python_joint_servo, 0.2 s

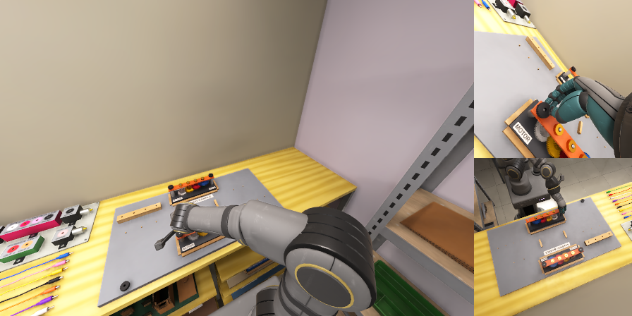R joints -59 -11 -28 131 -41 26 52, 406 165 98, 3 2 -100, 98 17 3, 0, tips 8 40 99, 19 47 104, 5 49 104. Torso joints 508. Base. Camera 20 120 625, 76 -35 -55, -42 -91 0
arm.servo_j([-1.027, -0.188, -0.490, 2.293, -0.715, 0.455, 0.904])
arm.gripper.move(0.000)
arm.move_thumb(0.008, 0.040, 0.099)
arm.move_index(0.019, 0.047, 0.104)
arm.move_middle(0.005, 0.049, 0.104)
torso.move(0.508)
base.move(0.000, 0.000, 0.000)

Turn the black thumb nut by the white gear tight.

arm.servo_j([-0.957, -0.086, -0.287, 2.221, -0.882, 0.721, 1.479])
arm.move_thumb(0.013, 0.037, 0.101)
arm.move_index(0.019, 0.046, 0.104)
arm.move_middle(0.005, 0.046, 0.103)
